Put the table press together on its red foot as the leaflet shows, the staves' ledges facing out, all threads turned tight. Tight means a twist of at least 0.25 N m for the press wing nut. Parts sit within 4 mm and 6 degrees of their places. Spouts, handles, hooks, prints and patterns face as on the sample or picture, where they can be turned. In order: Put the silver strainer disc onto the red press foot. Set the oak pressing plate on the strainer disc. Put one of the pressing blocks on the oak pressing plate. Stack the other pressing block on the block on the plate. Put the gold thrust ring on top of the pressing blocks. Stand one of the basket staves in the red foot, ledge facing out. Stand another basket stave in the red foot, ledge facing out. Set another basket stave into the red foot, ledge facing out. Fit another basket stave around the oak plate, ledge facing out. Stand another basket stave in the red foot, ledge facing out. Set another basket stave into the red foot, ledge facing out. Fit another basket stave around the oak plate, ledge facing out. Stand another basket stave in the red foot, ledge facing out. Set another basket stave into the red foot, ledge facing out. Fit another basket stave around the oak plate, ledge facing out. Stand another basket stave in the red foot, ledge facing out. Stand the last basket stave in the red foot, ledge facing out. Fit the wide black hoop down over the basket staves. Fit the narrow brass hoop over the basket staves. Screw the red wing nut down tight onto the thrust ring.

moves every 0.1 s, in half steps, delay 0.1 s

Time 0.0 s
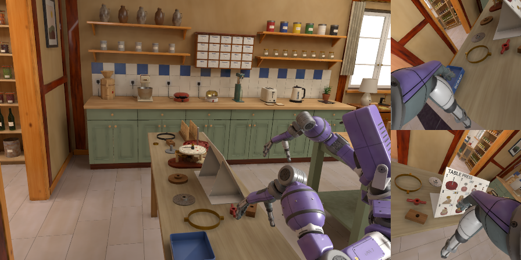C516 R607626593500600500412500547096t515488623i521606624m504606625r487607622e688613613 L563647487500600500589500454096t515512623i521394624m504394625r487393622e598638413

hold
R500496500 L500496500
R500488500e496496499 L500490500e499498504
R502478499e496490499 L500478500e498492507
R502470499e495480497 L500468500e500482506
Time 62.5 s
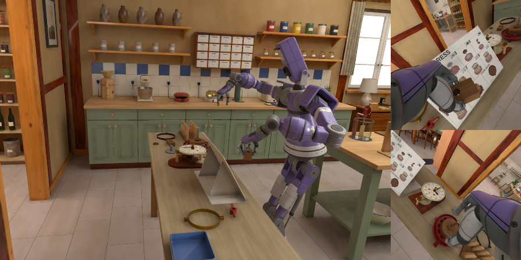C516 R554601792500600500412500453040t515509624i515585625m507544574r490540566e639573837 L577633624504598520598500480039t516481625i524427626m506427625r490457556e670596591

B505467512
B505466513
B506464513
B506463514
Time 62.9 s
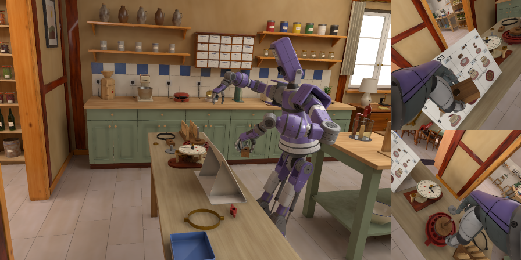C516 R546601801500600500414500450040t515509624i515585625m507544574r490540566e629573849 L575633634503598520599500483039t516481625i524427626m506427625r490457556e669596604

B506462514
B506460515
B507459515
B507459515
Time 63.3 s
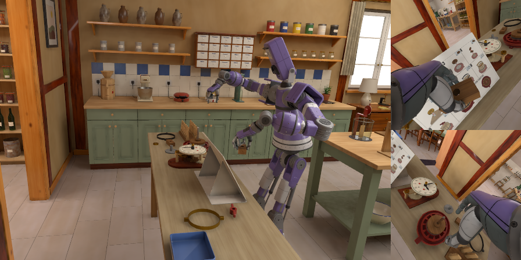C516 R536601811500600500416500446040t515509624i515585625m507544574r490540566e617573862 L572633645503598521599500488039t516481625i524427626m506427625r490457556e668596619

B507459515
B507459515
B507459515
B506459516
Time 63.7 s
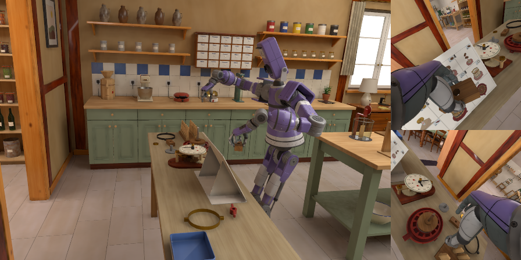C516 R525601821500600500418500442040t515509624i515585625m507544574r490540566e604573876 L568633657502598521600500492039t516481625i524427626m506427625r490457556e665596635

B506459516
B507460515
B507459515
B507460515
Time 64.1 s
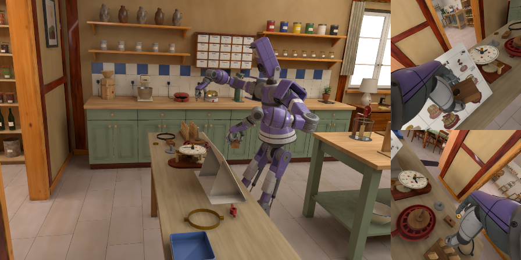C516 R514601831500600500421500439040t515509624i515585625m507544574r490540566e590573889 L564633669501598521600500497039t516481625i524427626m506427625r490457556e662596651

B506460515
B506462514
B506463513
B506464513
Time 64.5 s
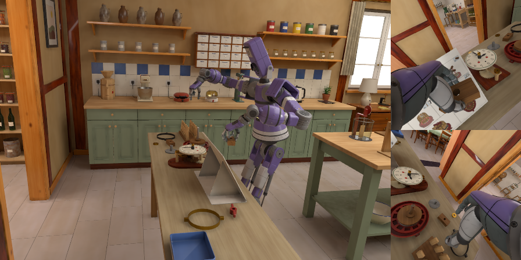C516 R503601840500600500424500435040t515509624i515585625m507544574r490540566e576573901 L560633680500598521600500501039t516481625i524427626m506427625r490457556e658596667

B505466513
B505467513
B505468512
B505470511
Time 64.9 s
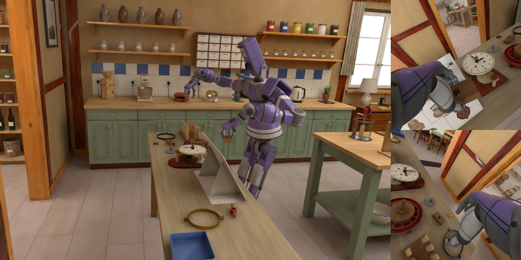C516 R493601847500600500426500433040t515509624i515585625m507544574r490540566e563573911 L556633689499598521600500505039t516481625i524427626m506427625r490457556e654596680

B504473510
B504475509
B504476509
B504478508
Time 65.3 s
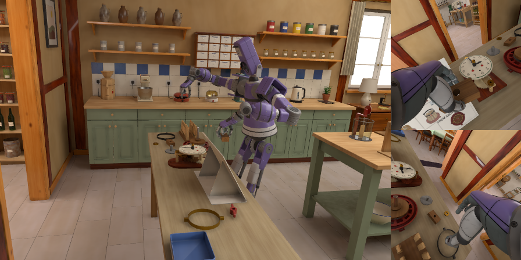C516 R484601852500600500428500431040t515509624i515585625m507544574r490540566e553573919 L552633697498598521600500507039t516481625i524427626m506427625r490457556e651596691

B503481507
B502483506
B502486505
B502489504
